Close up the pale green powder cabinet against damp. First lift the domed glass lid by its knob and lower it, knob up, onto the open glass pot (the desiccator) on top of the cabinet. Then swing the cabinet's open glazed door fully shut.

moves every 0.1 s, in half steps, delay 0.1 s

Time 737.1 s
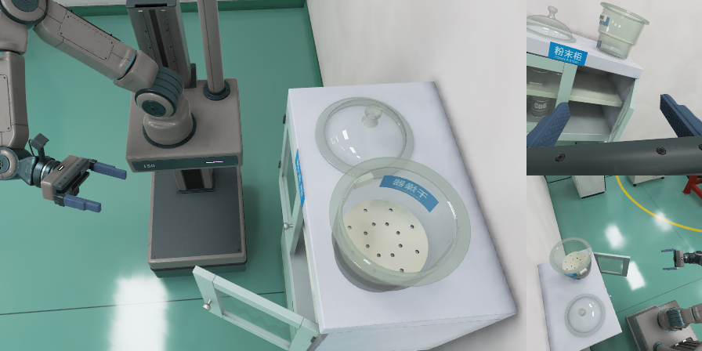C561 R422710353597507476481458411110e365665446

hold
R510498500502498502500
R528496499504494504500
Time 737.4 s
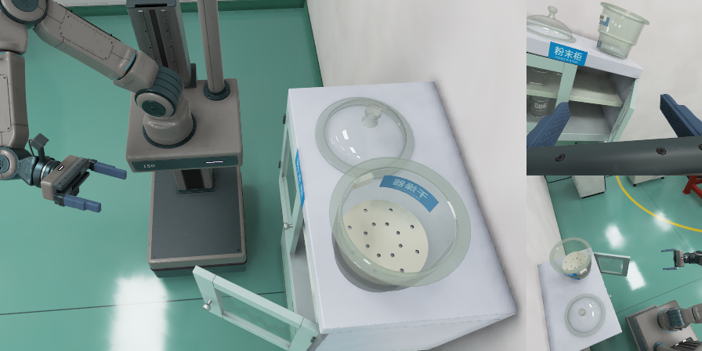C561 R422710354597507477482458411110e366664445

R554492500506490508500
R576488501508488510500
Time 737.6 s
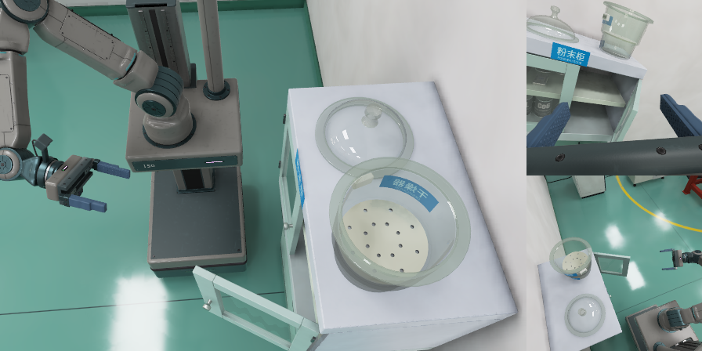C561 R428709353598511481486460410110e369662443

R594486504509484514500
R602484505509482516500
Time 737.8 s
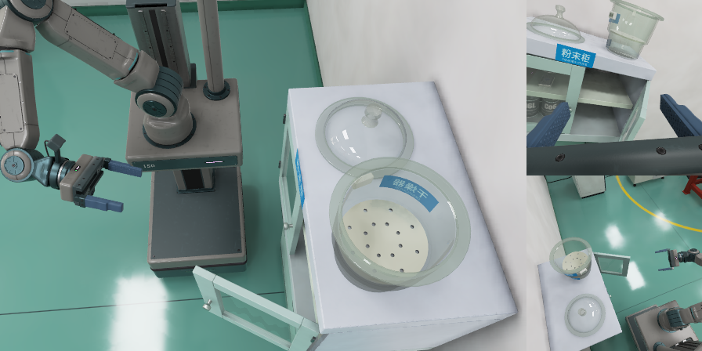C561 R438708354598516487494462408110e374658440

R606482507509484516500e559464473
R608480511509484516500
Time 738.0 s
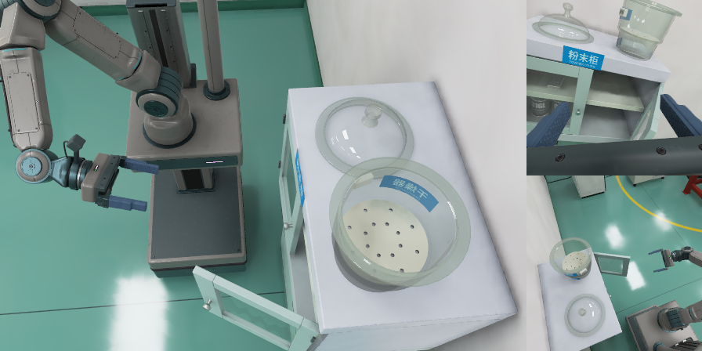C561 R449706354597523494502466406110e381653437

R605478515507484514500
R605480515507486514500
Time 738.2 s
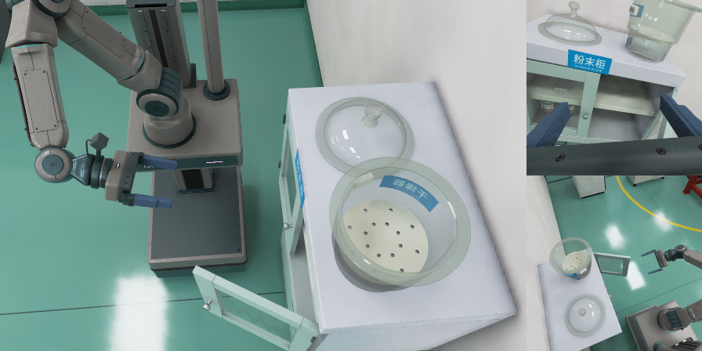C561 R461703356596529501510469405110e388650434

R605480517507488514500
R603478521507490514497
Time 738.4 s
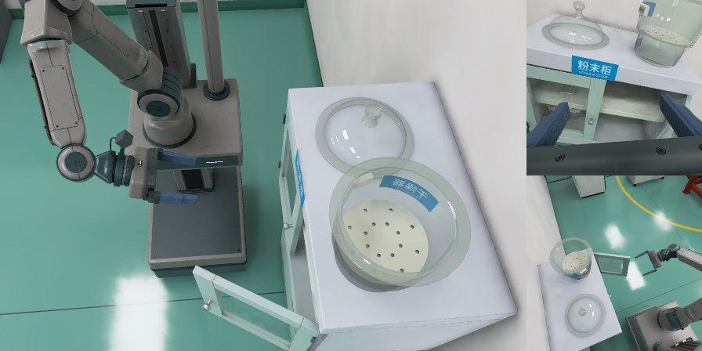C561 R473701358594534506516473405110e396646433

R603476525507492514500
R603476529505492512496
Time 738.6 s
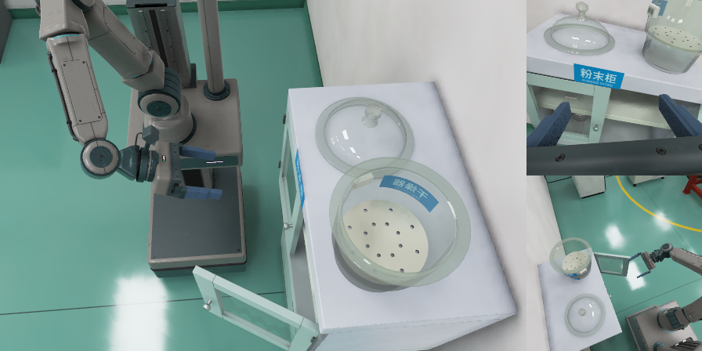C561 R484699361591539510521476405107e405644433

R601476533505492512500
R599476533507494512496
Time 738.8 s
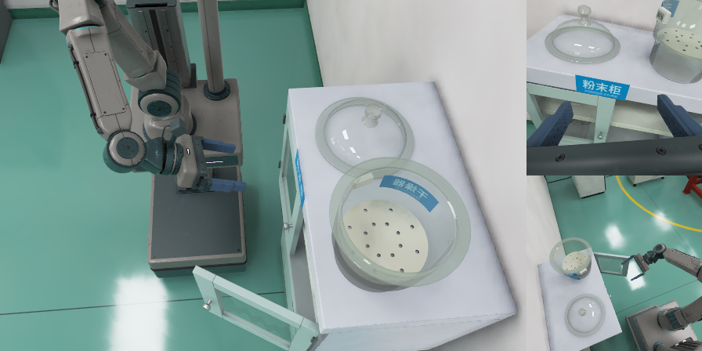C561 R496696364589543514525480405103e412642433

R598476537506498510500
R598476543506498510496
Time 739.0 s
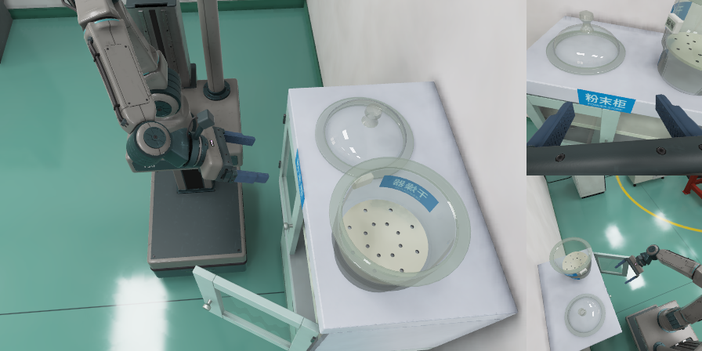C561 R507694368587547516527483405099e417641434

R594476546506500508500
R594476548506502508496
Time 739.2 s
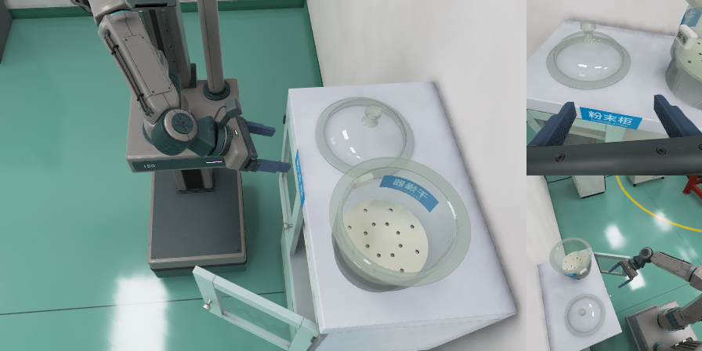C561 R517691373585550518528486405095e420640434

R592478552506502508500
R590480556508504506500
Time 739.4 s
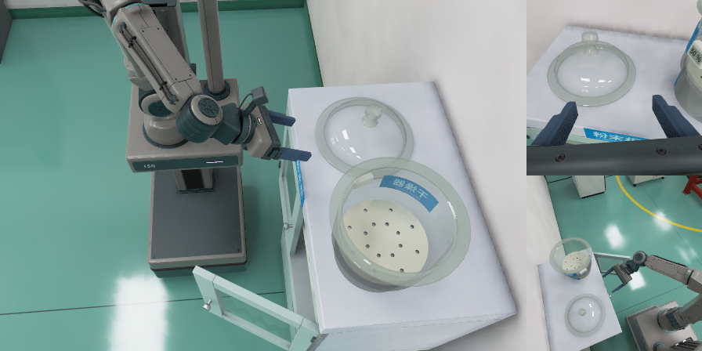C561 R527689379583552518528490404091e423640434

R589484558508506504500
R587488562508508504500
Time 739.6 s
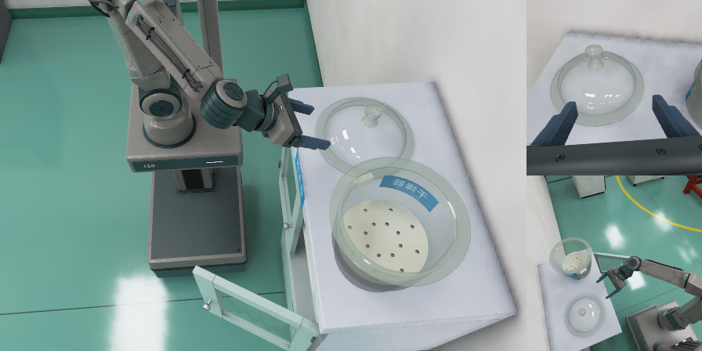C561 R537687385582554518526493404091e426640435

R583496560508508506500
R576506554506506504500
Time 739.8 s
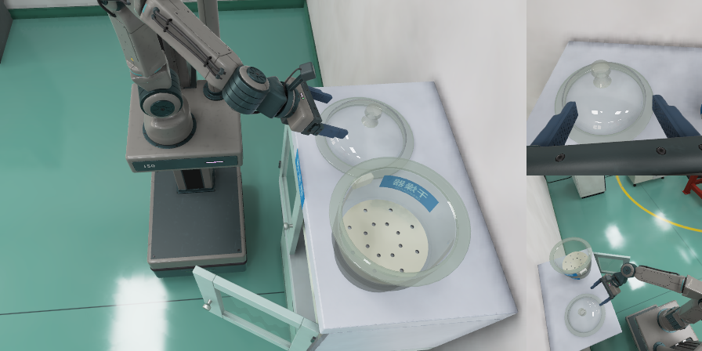C561 R546687392582555518523497403091e430640436

R558514539504504504500
R537516522504502504500
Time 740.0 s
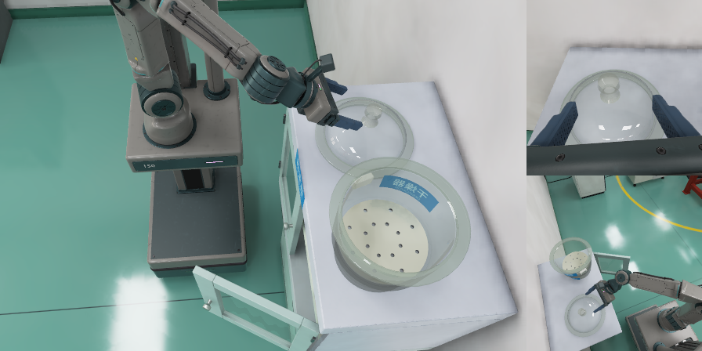C561 R553688397581557517521499402091e435640438

R520512511
hold
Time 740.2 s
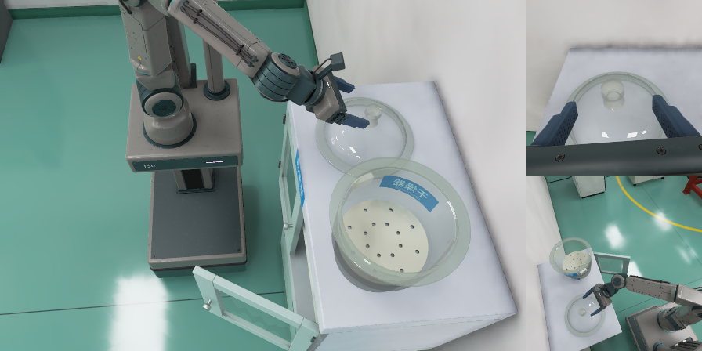C561 R556690398580557518521500402091e438640439

hold
hold
